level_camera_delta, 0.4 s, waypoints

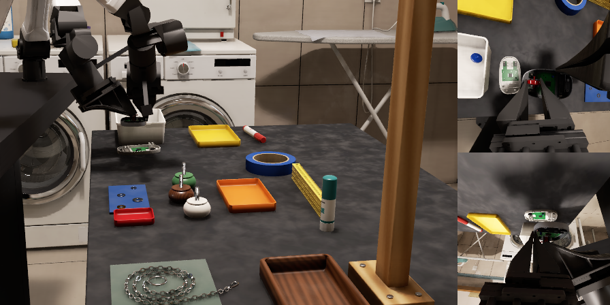R -182 335 1455, -4 79 62, -100 2 -9, 1. L -221 332 1503, 54 84 -10, 32 -31 -90, 23. Camera 443, 0 27 96, 100 -2 0

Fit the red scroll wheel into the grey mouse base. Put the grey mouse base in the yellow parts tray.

R500500500500500500499 L500500500500500500515
